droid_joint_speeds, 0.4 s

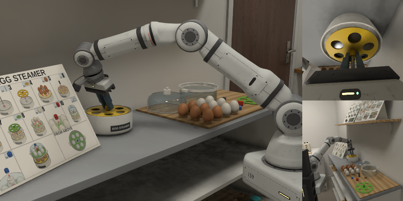R joints 38 48 59 -24 86 -59, 514 -461 91, -41 -19 -89, 43 -90 0, 18. Torso joints 433. Base. Camera 998 974 477, -41 -88 -24, -91 42 0

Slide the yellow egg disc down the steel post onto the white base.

[-0.01, 0.00, 0.00, 0.00, 0.00, 0.01, 1.00, 0.000, 0.000, 0.000, 0.000]
